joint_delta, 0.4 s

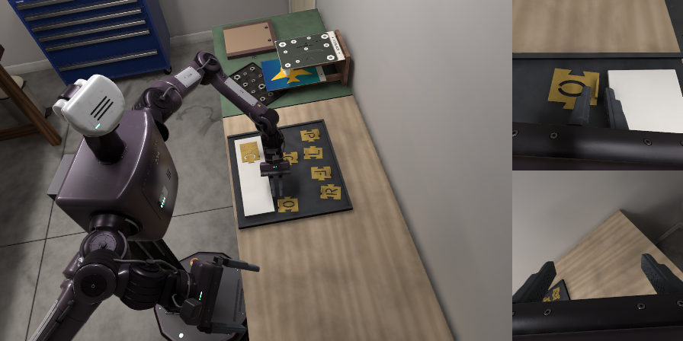R joints 74 106 -20 143 -74 14 -14, 404 -309 1432, 79 11 -60, -20 -88 -42, 110. L joints 46 69 -82 96 -37 22 -152, 413 218 961, 8 -69 -72, -99 -12 0, 16. Torso joints 918. Base. Camera 524 -518 2194, -13 56 -82, 99 8 -10

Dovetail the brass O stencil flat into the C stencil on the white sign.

R501501499500501500500500 L502485496487493503488500 B500500500
